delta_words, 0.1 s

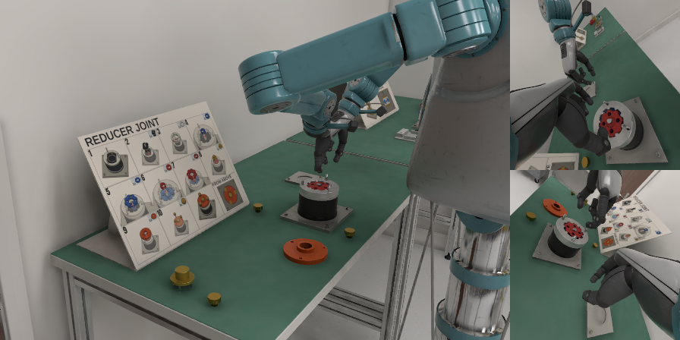R 227 485 1375, 0 100 0, -88 0 -47, 10, tips 16 29 124, 15 65 126, 7 43 74. L 177 453 1217, 0 100 0, -20 0 -98, 35, tips 15 -13 111, 15 -81 112, 6 -43 74. Base. Camera 589, 1 36 93, 100 -3 0

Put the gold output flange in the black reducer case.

R right 0 open 1t500499500i500501499m500500500 L right 0 tipaway 0 open 4t500503503i501495504m500499506
